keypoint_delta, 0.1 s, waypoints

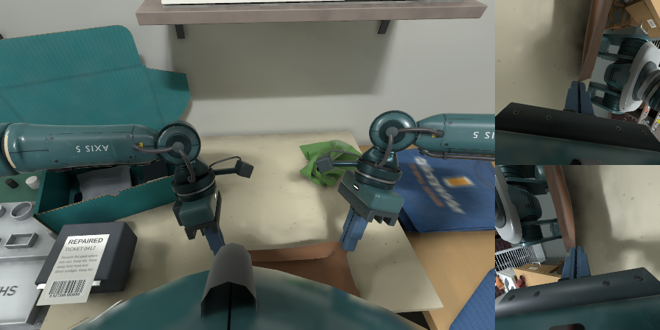R 184 420 189, -21 85 -49, -4 49 87, 2. L -48 424 173, 27 84 -47, 6 -50 -87, 2. Base. Head -3 48. Camera 499, 0 74 67, 100 0 0

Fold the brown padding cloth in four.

R502496521498510516498503509 L497501521498506507497508517 B500500500 E500498
